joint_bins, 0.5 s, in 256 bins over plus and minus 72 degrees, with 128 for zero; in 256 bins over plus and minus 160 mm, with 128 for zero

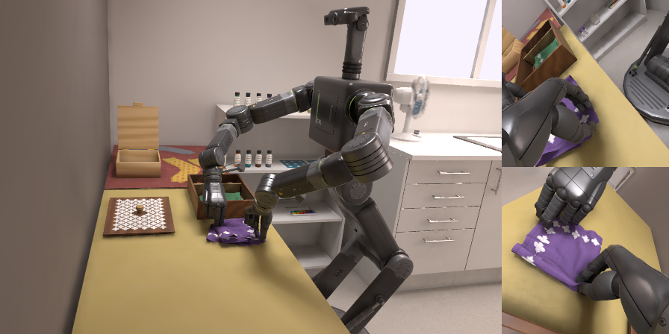R joints 69 11 -97 70 98 -41 -41, 452 87 20, 0 0 -100, 1 100 0, 0, tips 13 38 126, 23 49 125, 5 51 126, -10 43 56, -22 42 51. L joints 72 58 -108 107 107 -37 -64, 330 183 15, 0 0 -100, 7 100 0, 23, tips 15 -28 124, 24 -66 125, 6 -66 125, -10 -40 66, -21 -39 60. Torso joints 349. Base. Camera 704 1311 587, -26 -92 -28, -96 25 7

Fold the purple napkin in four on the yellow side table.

128 128 128 128 128 128 128 0 128 128 128 128 128 128 128 128 128 128 128 128 128 128 128 128 128 128 128 128 128 128 21 128 125 128 128 133 128 128 133 128 128 128 128 128 128 128 128 128 128 128
